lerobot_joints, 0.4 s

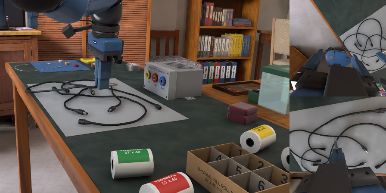R joints -5 19 76 5 -90 45, 567 -159 44, 8 9 -99, -65 -75 -12, 6. L joints -12 31 82 0 -113 12, 595 110 181, 0 0 -100, 0 -100 0, 94. Torso joints 726. Camera -208 -505 251, 92 28 -27, 30 -95 4
{"right_j1.pos": -4.6, "right_j2.pos": 18.8, "right_j3.pos": 76.0, "right_j4.pos": 4.5, "right_j5.pos": -89.9, "right_j6.pos": 45.4, "right_grip.pos": 6, "left_j1.pos": -11.7, "left_j2.pos": 31.0, "left_j3.pos": 81.6, "left_j4.pos": 0.0, "left_j5.pos": -112.6, "left_j6.pos": 11.7, "left_grip.pos": 100, "t1.pos": 725.5}

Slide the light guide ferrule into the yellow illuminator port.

{"right_j1.pos": 0.3, "right_j2.pos": 27.3, "right_j3.pos": 62.4, "right_j4.pos": 12.2, "right_j5.pos": -77.7, "right_j6.pos": 42.5, "right_grip.pos": 0, "left_j1.pos": -11.6, "left_j2.pos": 31.0, "left_j3.pos": 81.6, "left_j4.pos": 0.0, "left_j5.pos": -112.6, "left_j6.pos": 11.7, "left_grip.pos": 100, "t1.pos": 725.5}
